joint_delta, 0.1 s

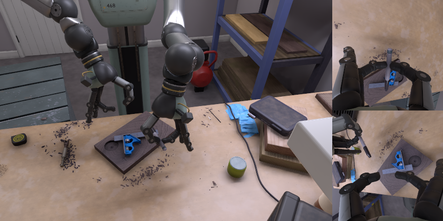R joints 117 30 -124 103 -35 -2 -93, 655 -55 164, 46 38 -81, -12 -87 -47, 30, tips 0 -25 129, 23 102 129, 0 23 130, -23 102 129. L joints 63 -12 10 46 -33 -90 137, 797 46 140, 30 -27 -91, 14 -94 32, 4, tips 0 13 129, 23 -83 143, 0 -8 131, -23 -81 144. Torso joints 774. Camera 1225 -21 632, -75 14 -65, 18 98 0

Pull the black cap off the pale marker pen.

R467518489452580575333501t500500500i500500500m500500500r500500500 L509482478484547544532496t500495497i500495496m500509495r500502501 T499
